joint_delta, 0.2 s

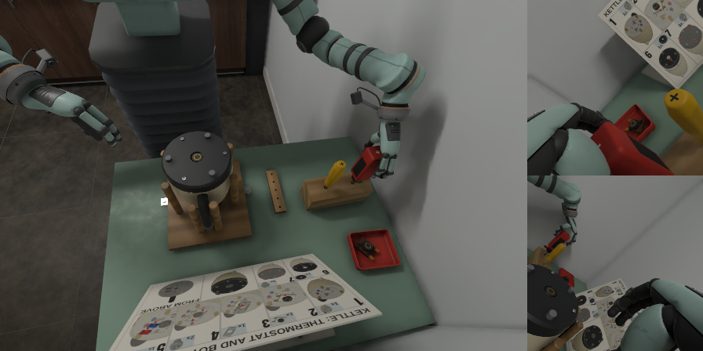R joints 27 46 -33 127 67 -58 22, 405 -69 306, 24 34 -91, 52 75 42, 42, tips 13 12 105, 18 67 105, 4 66 105. L joints 13 37 21 84 69 -87 8, 467 502 189, 1 -3 -100, -100 2 -1, 59, tips 12 -4 104, 18 -75 106, 3 -75 105. Torso joints 381. Base. Camera 740 130 693, -47 17 -87, 19 98 8

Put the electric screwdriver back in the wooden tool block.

R502501501502502498503500t500500500i500500500m500500500 L508510508523518458532501t500500500i500501499m500500500 T498 B500500500
